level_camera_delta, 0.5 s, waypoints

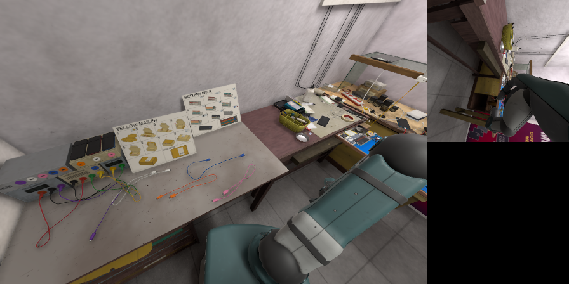R 633 719 309, 69 71 -15, 26 -5 97, 12, tips 18 28 106, 18 66 108, 7 44 74. Base. Camera 757, 0 74 68, 100 0 0

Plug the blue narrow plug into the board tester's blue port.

R500500500500500500501t500499501i500501500m500500499 B500500655
